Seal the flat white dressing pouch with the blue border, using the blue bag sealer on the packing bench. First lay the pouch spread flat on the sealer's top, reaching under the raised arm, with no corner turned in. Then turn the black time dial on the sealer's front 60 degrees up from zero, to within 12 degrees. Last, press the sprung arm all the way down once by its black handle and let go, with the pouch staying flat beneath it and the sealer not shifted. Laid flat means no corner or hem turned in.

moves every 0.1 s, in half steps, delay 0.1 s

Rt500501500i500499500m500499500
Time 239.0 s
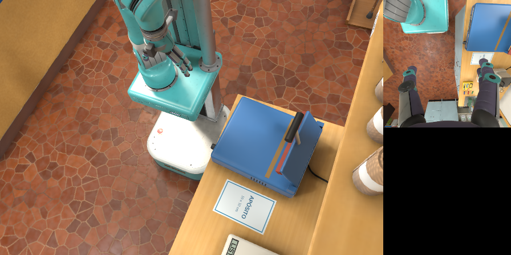C565 R460674373500600500591500459106t500437622i510562623m490562623e435654422

R501502496502506500500t500509500i500491500m500491500
R504506489504514497500t500512500i500488500m500488500
R513514476507528493500t500511500i500489500m500489500
R519522463513546490500t500509499i500490499m500490499
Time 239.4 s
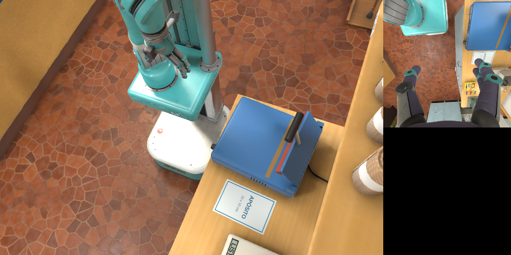C565 R461675372501600502588499453093t500446623i510553624m490553624e435654421

R525528450516564487500t500507499i500490499m500490499
R531534439520578485500t500506500i500489500m500489500
R533538434524586482500t500506500i500488500m500488500
R533540434523590480500t500507500i500488500m500488500
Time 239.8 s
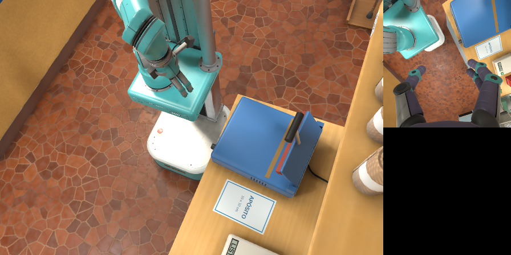C565 R468682359516598512551502414070t500455622i510539623m490539623e439656408

R535542434521590481500t500507500i500494500m500494500
R535546436522588483500t500508500i500495500m500495500
R535550434522586483500t500508500i500496500m500496500
R535556434521588481500t500504500i500499500m500499500
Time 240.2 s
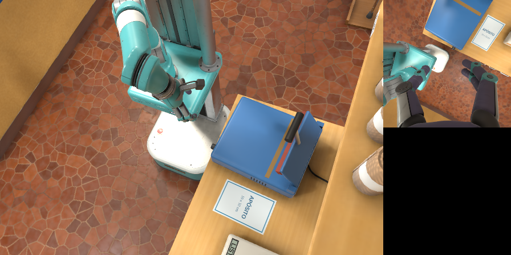C565 R475692346536593511493515401054t500464622i510532623m490532623e439658401

R535558434521590481500t500505499i500492499m500492499
R535560436521590481500t500503500i500499500m500499500
R535564436522590483500t500507499i500495499m500495499
R535564436522590483500t500502500i500502500m500502500
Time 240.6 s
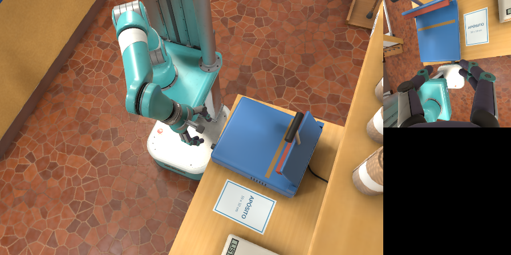C565 R483704332551586499440534428045t500469622i510528623m490528623e439660397

R537566438522590483500
R537572438521588481500
R537576438521588481500
R537580436522590483500
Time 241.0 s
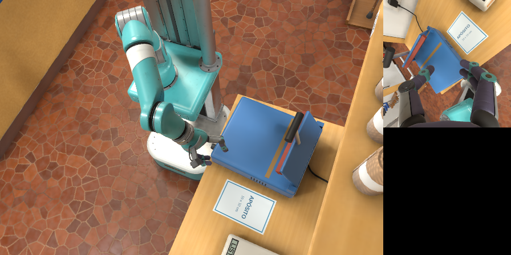C565 R490719319554581479416551482045t500470622i510529623m490529623e442662393

R539582438522590483500
R539582438522590483500
R536576442520582485500
R533568449516572487500
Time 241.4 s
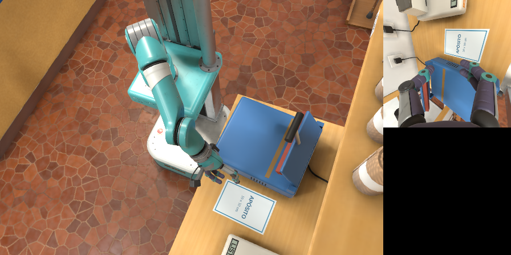C565 R497735306545580461430559541046t500470622i510529623m490529623e449668385

R527552462513554490500
R519534475507536493500
R508518487503520495500
R503506495
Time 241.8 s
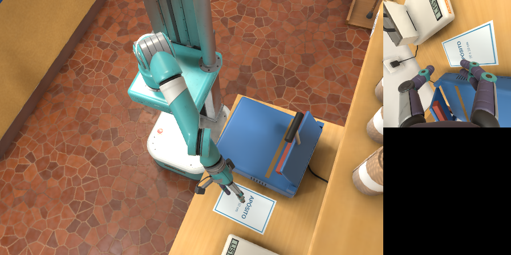C565 R501743300538581455448559562046t500470622i510529623m490529623e454673381

hold
hold
hold
R500504500
R500518500e500518500
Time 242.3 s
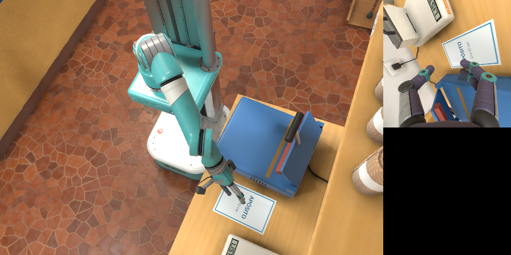C565 R501744299537581455449559563046t500470622i510529623m490529623e454673381

R500536500e500536500
R500550500e500548500
R500552500e502548500
R500550500e502546500
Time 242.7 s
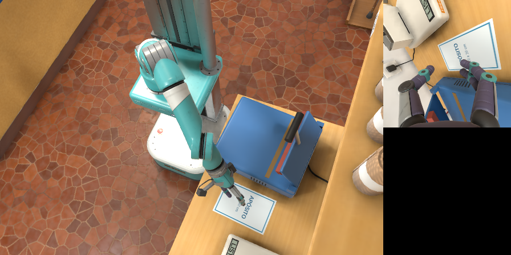C565 R501753299537581455449559563046t500470622i510529623m490529623e454681380

R500540500e500542502
R500524500e499532504
hold
hold
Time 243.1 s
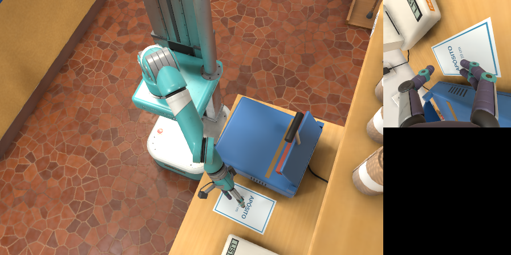C565 R501759299537581455449559563046t500470622i510529623m490529623e454687380

hold
hold
R498502500
R498510500
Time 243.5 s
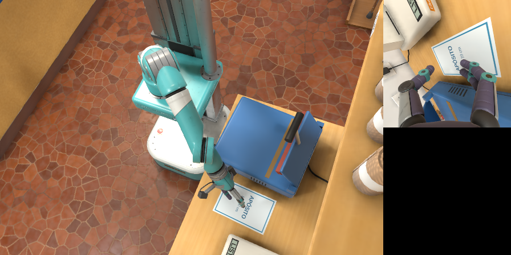C565 R501758300537581455449559563046t500470622i510529623m490529623e454688381

R498522498
R497538496500502500500
R497548496
R497546496
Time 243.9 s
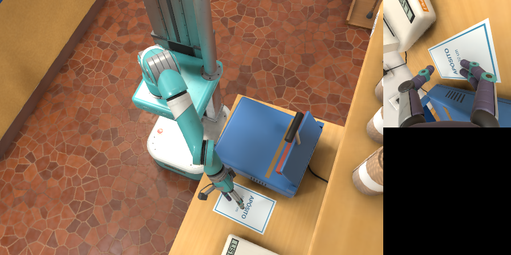C565 R501765299537581454449559563046t500470622i510529623m490529623e455690378

R498536498
R498524500
R498514500
R490506503
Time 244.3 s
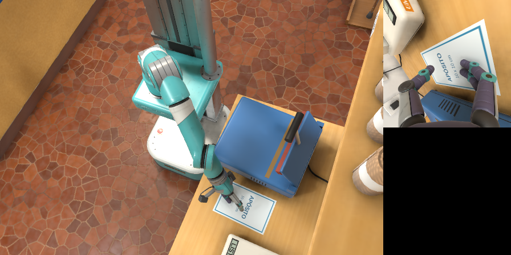C565 R500770299537581454449559563046t500470622i510529623m490529623e456692377

R481502507500498500500
R464500514
R446500520500496500500i500501501m500501501
R433500526500496500500
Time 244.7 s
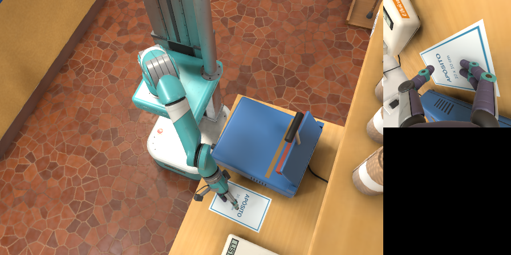C565 R495771301537581455449559562045t500470622i510529623m490529623e454690377

R427500527500496500500
R431502526500496500500
R439502523
R454502517500496502500i500502500
